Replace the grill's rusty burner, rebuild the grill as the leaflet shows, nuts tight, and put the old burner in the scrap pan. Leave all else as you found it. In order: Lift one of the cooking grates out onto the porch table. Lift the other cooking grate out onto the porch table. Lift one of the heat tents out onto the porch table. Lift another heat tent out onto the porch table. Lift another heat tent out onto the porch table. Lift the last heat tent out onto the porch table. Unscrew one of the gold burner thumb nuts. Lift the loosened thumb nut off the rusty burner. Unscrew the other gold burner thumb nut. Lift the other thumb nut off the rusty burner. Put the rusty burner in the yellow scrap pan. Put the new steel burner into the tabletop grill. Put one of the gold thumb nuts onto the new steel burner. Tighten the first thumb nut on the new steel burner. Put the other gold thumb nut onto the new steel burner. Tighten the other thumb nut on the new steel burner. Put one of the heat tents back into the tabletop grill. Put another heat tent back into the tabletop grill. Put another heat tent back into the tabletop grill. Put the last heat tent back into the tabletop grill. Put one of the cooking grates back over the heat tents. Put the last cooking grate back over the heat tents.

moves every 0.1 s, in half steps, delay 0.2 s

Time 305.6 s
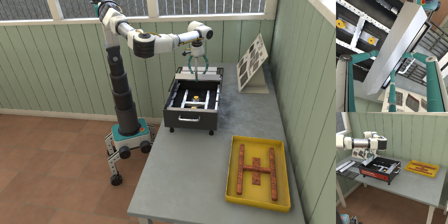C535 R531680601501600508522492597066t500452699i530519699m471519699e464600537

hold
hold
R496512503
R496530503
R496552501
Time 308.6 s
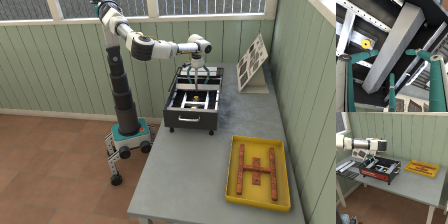C535 R531694600503599513521486597088t500450699i544525699m456526699e461603536

R502398522500492498500e508476501
R506412544498482498500
R513434583497456494500
R518456615495426493500
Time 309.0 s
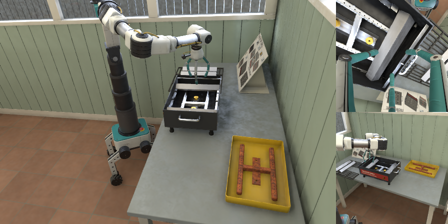C535 R531680601503599514520486597090t500448699i545525699m455526699e461599535

R521476630492398489500
R520486633492380487500
R519492629491372485500
R518494627491368485500
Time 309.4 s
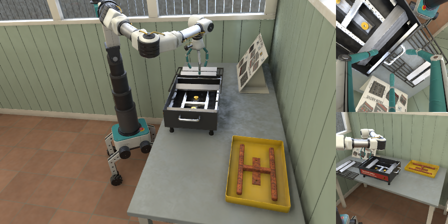C535 R534672615502599512489488599091t500448699i545526699m455526699e471603542

R520496626492366487500
R520498626492364489500e576512598
R520498626492364489500
R518496627492364489500
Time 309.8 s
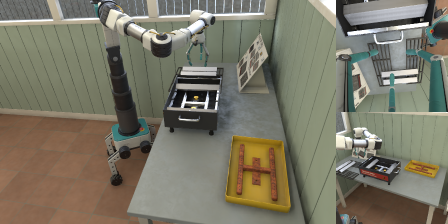C535 R537671635502600509428495569091t500448699i545526699m455526699e484609557

R518496627492364491500
R518496625493366493500
R518500625495366495500
R520504624495364495500
